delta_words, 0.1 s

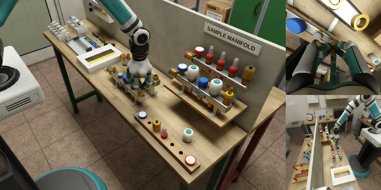R -22 641 760, 0 100 0, 31 0 -95, 19, tips 0 -19 145, 16 -6 145, 10 13 145, -10 14 145, -18 -6 146. Base. Camera 768, -1 68 74, 100 2 0

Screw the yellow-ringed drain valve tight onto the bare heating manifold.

R left 1 up 1 near 1 cw 27 close 15t500508496i488504493m491493495r505490494l514501492 B500500500
